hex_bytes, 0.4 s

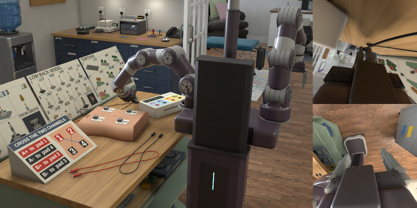R 667 546 1733, 0 100 0, 92 0 -40, 94. L -130 745 2074, 37 61 70, -93 17 34, 12. Base. Camera 1600, 0 35 94, 100 0 0

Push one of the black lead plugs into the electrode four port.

80080080080080080000086976860D7768492D4FEB800800800
